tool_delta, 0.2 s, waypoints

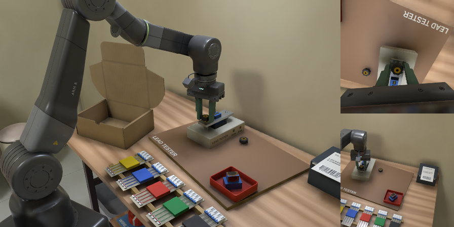R 91 475 951, 0 100 0, -81 0 58, 33. Camera 573, -2 43 90, 100 5 0

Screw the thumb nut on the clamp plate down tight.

R500500500500500500507
